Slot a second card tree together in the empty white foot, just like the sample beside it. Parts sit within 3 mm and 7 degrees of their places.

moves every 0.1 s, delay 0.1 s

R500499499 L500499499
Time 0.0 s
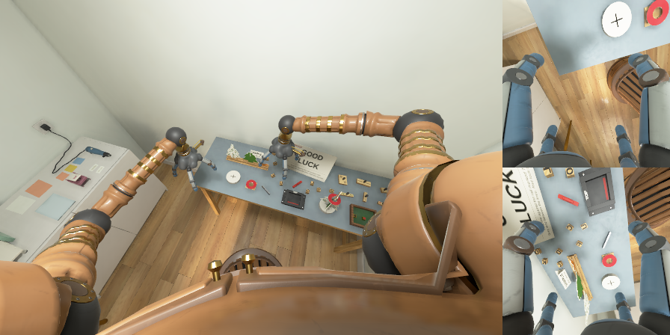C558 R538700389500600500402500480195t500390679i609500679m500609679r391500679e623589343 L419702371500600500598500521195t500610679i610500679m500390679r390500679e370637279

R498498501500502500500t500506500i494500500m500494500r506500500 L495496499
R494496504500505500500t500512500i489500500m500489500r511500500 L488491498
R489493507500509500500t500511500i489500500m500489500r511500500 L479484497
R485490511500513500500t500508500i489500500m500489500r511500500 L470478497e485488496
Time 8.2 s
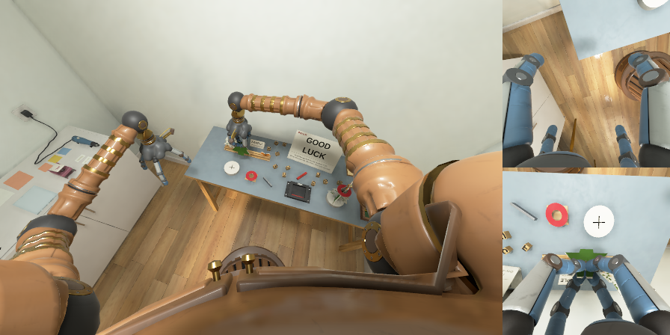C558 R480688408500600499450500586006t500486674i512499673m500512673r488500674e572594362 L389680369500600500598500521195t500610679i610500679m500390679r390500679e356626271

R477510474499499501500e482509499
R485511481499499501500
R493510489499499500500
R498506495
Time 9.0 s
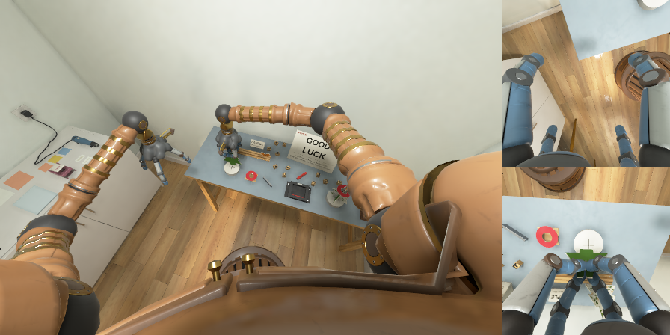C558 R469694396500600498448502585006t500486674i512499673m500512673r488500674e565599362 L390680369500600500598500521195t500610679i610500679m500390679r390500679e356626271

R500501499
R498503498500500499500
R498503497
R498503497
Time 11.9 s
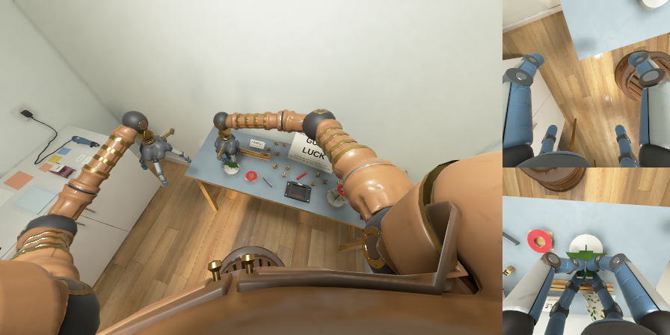C558 R466703395502600497447503585012t500483675i515499674m499515674r485500674e559604360 L390680369500600500598500521195t500610679i610500679m500390679r390500679e356626271

Rt500492503i510500504m501510504r489500504
Rt500495502i506500503m500506503
R501495499t500492501i508500501m500508501r492500501
R501487499t500490501i510500501m500510501r490500501e499492503
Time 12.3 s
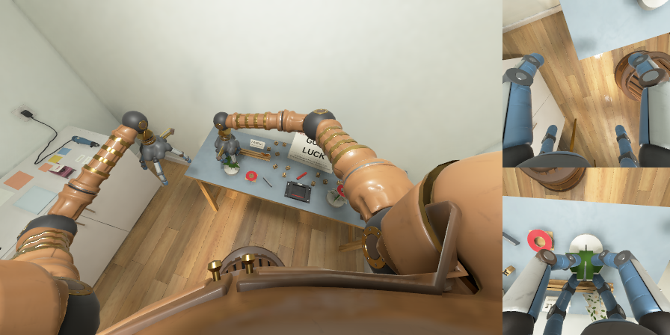C558 R466703395502600497447503585035t500472678i527500678m500527678r473500678e559604360 L390680369500600500598500521195t500610679i610500679m500390679r390500679e356626271

R501476500500499500500m500509501e501486505
R501467502500496500500i505500500e502483506
R501465509500492500500e499482506
R502471520500487500500e493484505
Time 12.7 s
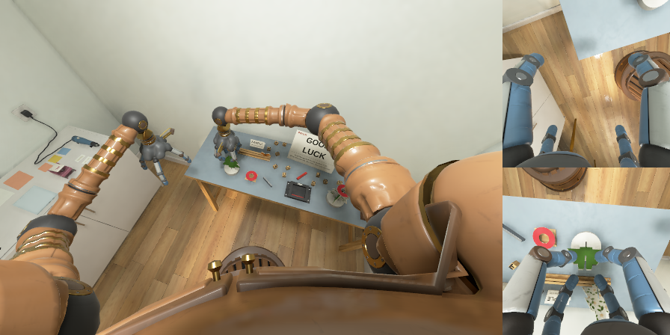C558 R466694395501600498445503583055t500463679i536500679m500537679r463500679e561598362 L390680369500600500598500521195t500610679i610500679m500390679r390500679e356626271

R501480530500483501500e486485505
R500486535500482501500
R500489536500483501500
R500492536501483501500
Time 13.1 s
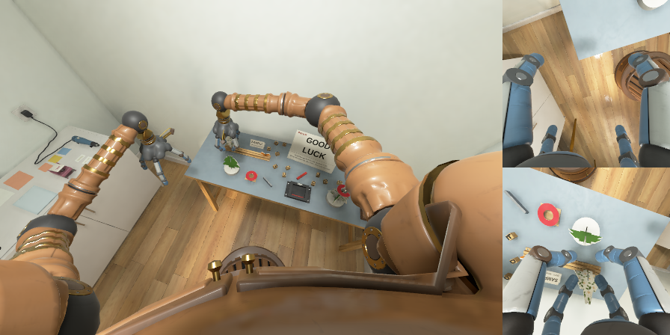C558 R466684408501600498427502568056t500462679i537500678m500538679r463500679e557591364 L389680369500600500598500521195t500610679i610500679m500390679r390500679e356626271

R500494536502483501500
R501495536502483500500
R501496535501484500500e467495497
R500497532501485501500e465495497
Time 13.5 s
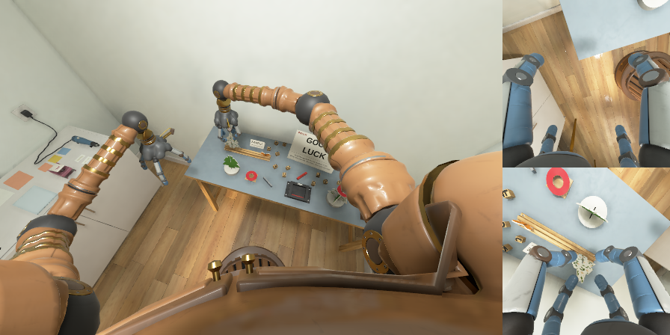C558 R465682424501600498412501547056t500462679i537500678m500538679r463500679e548589364 L390680369500600500598500521195t500610679i610500679m500390679r390500679e356626271

R501498526502488501500
R501499518502492500500
R502499510502495500500
hold
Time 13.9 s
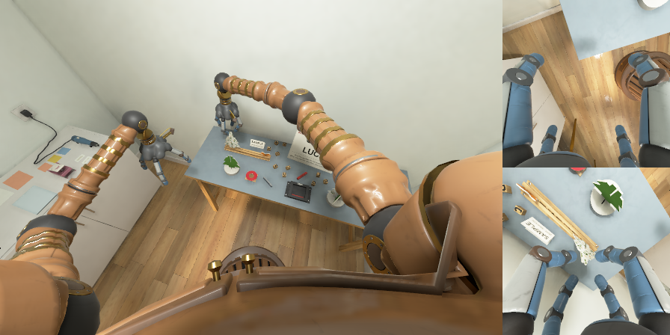C558 R465681436500600499405500530056t500462679i537500678m500538679r463500679e536587363 L390680369500600500598500521195t500610679i610500679m500390679r390500679e356626271

hold
R501499498
hold
hold
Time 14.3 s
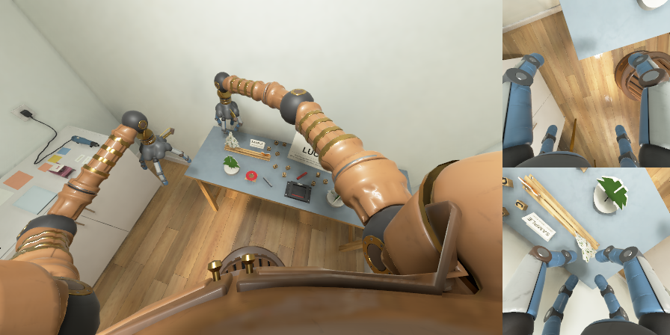C558 R465681437500600500404500528056t500462679i537500678m500538679r463500679e536587363 L390680369500600500598500521195t500610679i610500679m500390679r390500679e356626271

hold
R502499498
hold
R502499497
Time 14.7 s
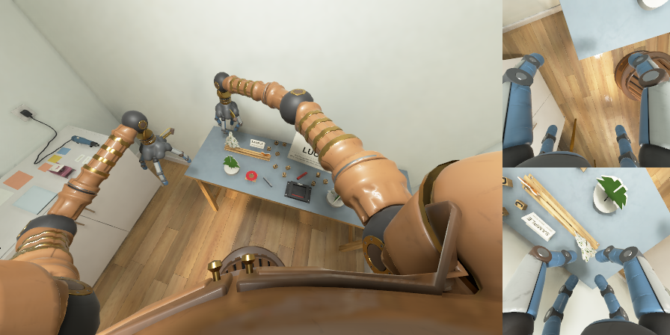C558 R465681437500600500404500528056t500462679i537500678m500538679r463500679e536587363 L390680369500600500598500521195t500610679i610500679m500390679r390500679e356626271

hold
hold
hold
R502506499t500506500i495500501m500494500r506500500
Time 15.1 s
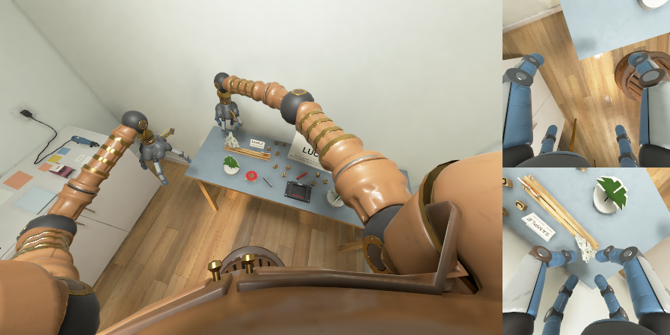C558 R465681437500600500404500528056t500462679i537500678m500538679r463500679e536587363 L390680369500600500598500521195t500610679i610500679m500390679r390500679e356626271

R503514499t500511500i490500501m500488500r511500500
R503519498t500511500i488500500m500488500r511500500
R502519498t500504498i494500497m500493497r506500497
R502517498t500502499i497500499m500497499r502500499
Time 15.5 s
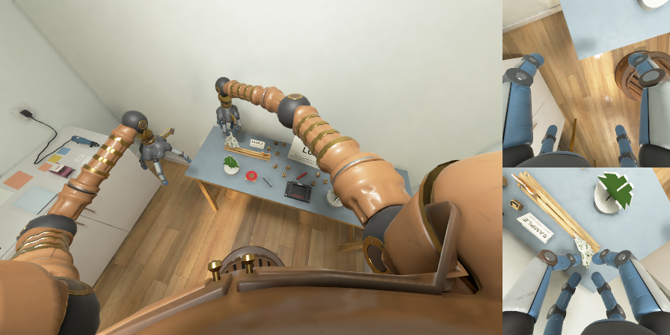C558 R465688437500600500404500528034t500473679i527500679m500527679r473500679e534591362 L390680369500600500598500521195t500610679i610500679m500390679r390500679e356626271

R502513498t500503499i496500498m500495498r504500498
R502506498t500508497i488500496m500489496r511500496
R502501498t500512494i482500491m500482491r518500491
Rt500497502i504500502m500503502r496500502
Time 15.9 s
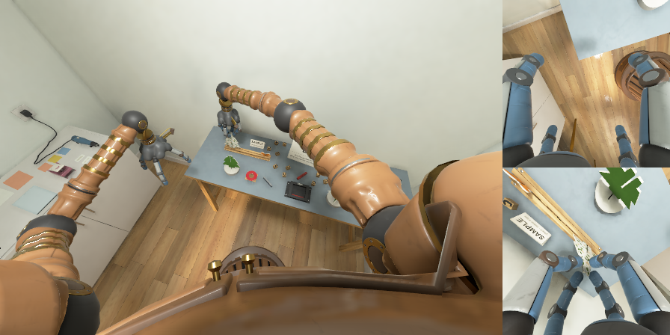C558 R465693437500600500404500528019t500479676i519500675m500518675r481500675e532594360 L390680369500600500598500521195t500610679i610500679m500390679r390500679e356626271

Rt500499501i502500502m500501501r498500502
Rt500505498i497500499m500493497r503500499
Rt500511494i486500492m500485491r514500492
Rm500487493
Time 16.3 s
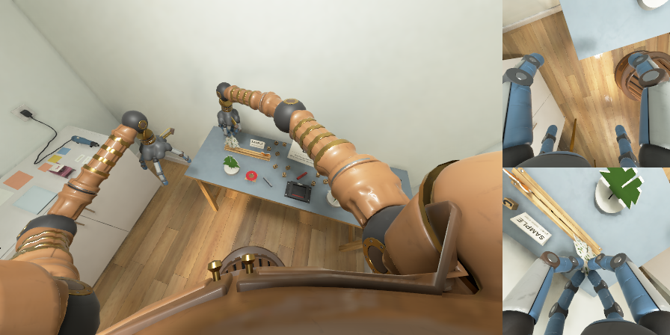C558 R465693437500600500404500528015t500481676i515500674m500516675r485500674e531594360 L390680369500600500598500521195t500610679i610500679m500390679r390500679e356626271

Rt500508496i493500497r506500497
Ri497500499
Rt500508496r504500498
R502497498
R502490498
R502481498
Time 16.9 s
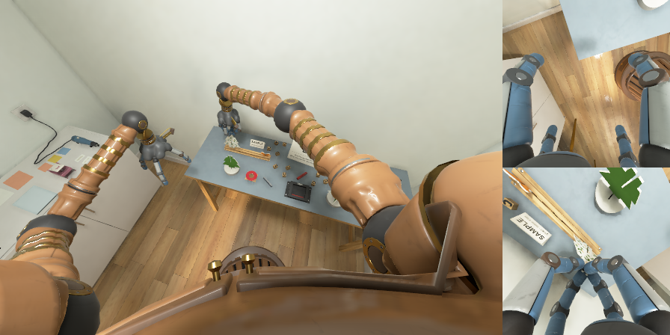C558 R465693437500600500404500528014t500482676i508499671m500515675r489500672e532594360 L390680369500600500598500521195t500610679i610500679m500390679r390500679e356626271

R501470498500502500500e502484504
R502463497500505500500e504480506
R502466495500510500500i496501498
R502474493500515500500
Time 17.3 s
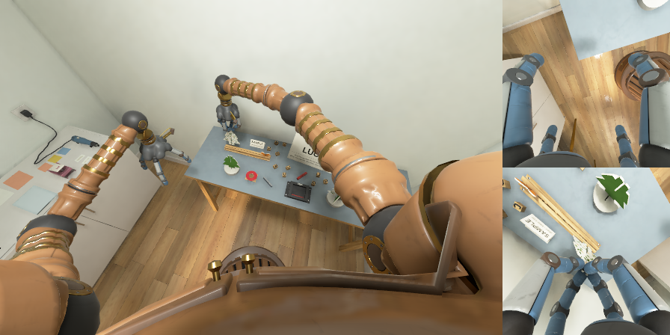C558 R465682437500600500405500532014t500482676i508499671m500515675r489500672e537588363 L390680369500600500598500521195t500610679i610500679m500390679r390500679e356626271

R502479491499517500500
R501479489499517500500
R501481486500517500500
R502482484500518500500e509490503
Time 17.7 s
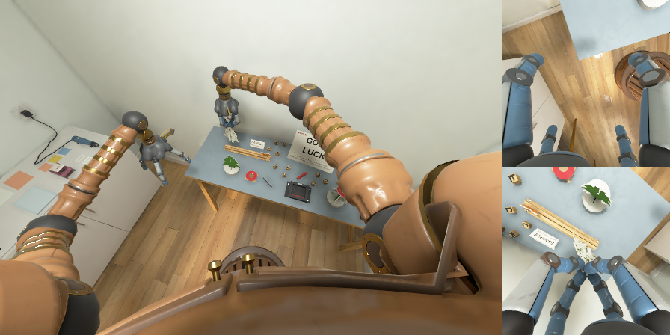C558 R465672434501600500415500553014t500482676i508500671m500515675r489500672e543584365 L390680369500600500598500521195t500610679i610500679m500390679r390500679e356626271

R503483484499518500500i496500497m500489494r504499498e508491502
R502483483499517500500
R502485481500517500500
R501486481500517500500
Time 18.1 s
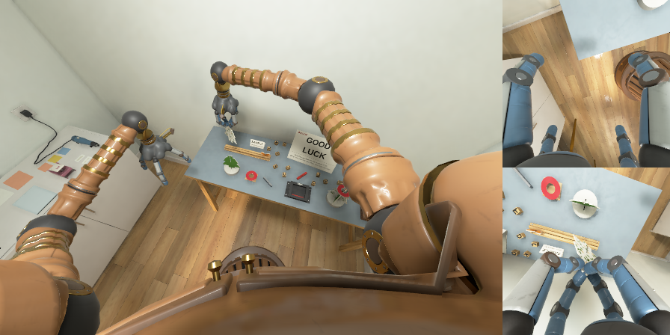C558 R466664427501600501433500574014t500482676i508500670m500515675r489500672e550579366 L390680369500600500598500521195t500610679i610500679m500390679r390500679e356626271

R502487481499517500500
R502488480499517499500
R502489479499518499500e505495500
R502490478499517500500
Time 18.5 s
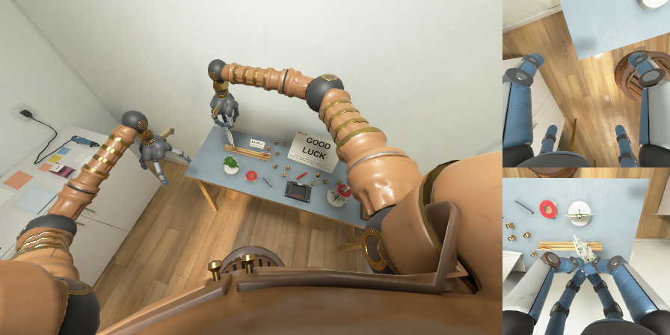C558 R466659419502600501455500589014t500482676i508499670m500515675r489500672e556578367 L390680369500600500598500521195t500610679i610500679m500390679r390500679e356626271

R502490479500517500500
R502491479500517500500
R502492478499517500500
R502493477499518500500e504499500
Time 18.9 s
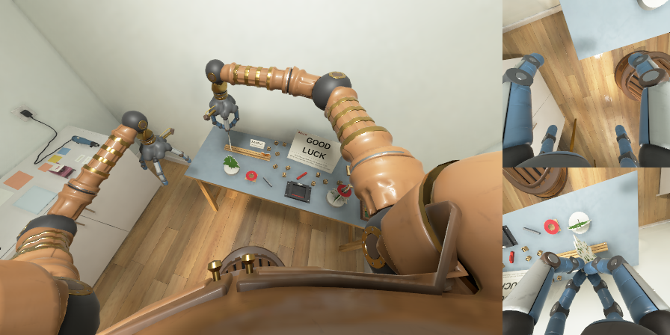C558 R466655410502600501480500598014t500482676i508499670m500515675r489500672e561576367 L390680369500600500598500521195t500610679i610500679m500390679r390500679e356626271

R502495477500518499500i495500496r504500498
R502496478500517499500
R502499479499515500500
R502501482499514500500
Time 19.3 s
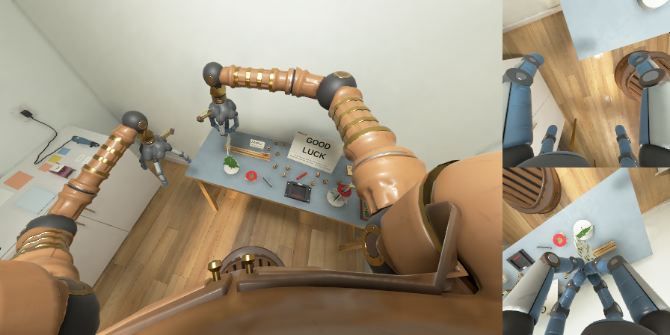C558 R467653400503600500507499600014t500482676i507499670m500515675r489500672e564576367 L390680369500600500598500521195t500610679i610500679m500390679r390500679e356626271

R502504488500511500500
R501504493500507500500
R501503497
hold
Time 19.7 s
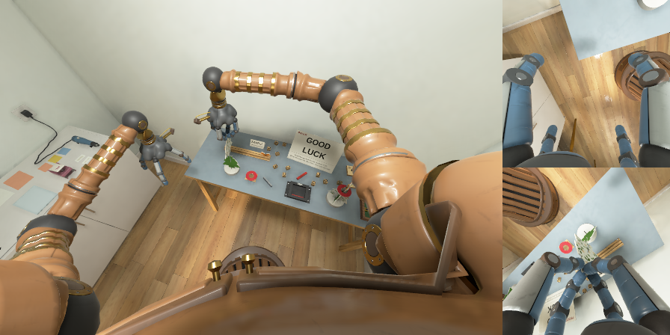C558 R467655395503600500523500597014t500482676i507499670m500515675r488500672e565578366 L390680369500600500598500521195t500610679i610500679m500390679r390500679e356626271

hold
hold
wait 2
R502499500
hold
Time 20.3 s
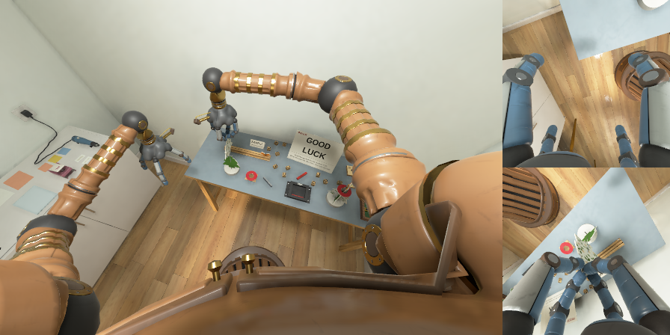C558 R467655395503600499524500597014t500482676i507499670m500515675r488500672e565579366 L390680369500600500598500521195t500610679i610500679m500390679r390500679e356626271

hold
hold
R501500499499500500500
R501502500t500507496m499490494e493499501
R501504501498500499500
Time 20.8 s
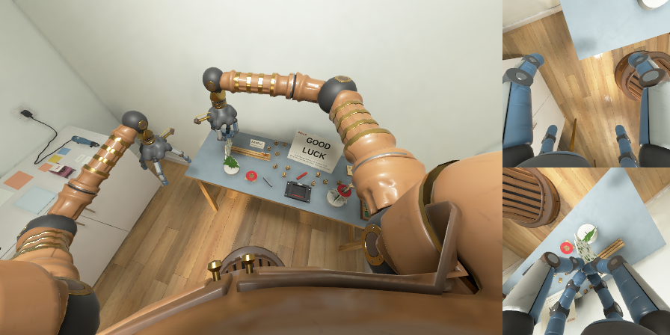C558 R467655395503600498524501597014t500482676i507499670m500515675r488500672e565579366 L390680369500600500598500521195t500610679i610500679m500390679r390500679e356626271

R501504501498500499500
R501505501498501499500
R501504500498500499500
R501504499
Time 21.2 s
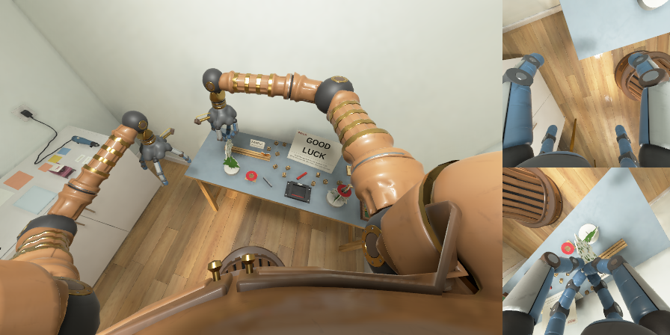C558 R467658396505600495524503597014t500482676i507499670m500515675r488500672e563579366 L390680369500600500598500521195t500610679i610500679m500390679r390500679e356626271

R501504499
R501505499
R501505499
R501505499
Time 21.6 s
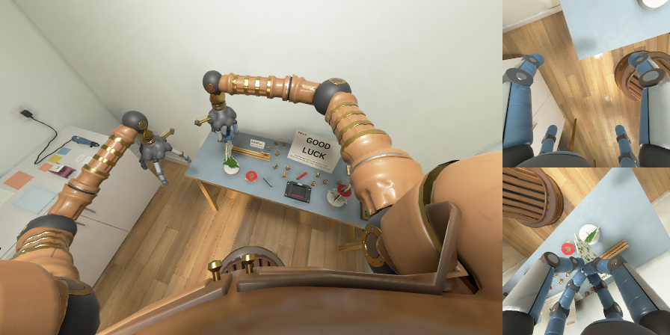C558 R467660396505600495524504597014t500482676i507499670m500515675r488500672e562581366 L390680369500600500598500521195t500610679i610500679m500390679r390500679e356626271

R501505499
R501505498
R502504498
R502504499
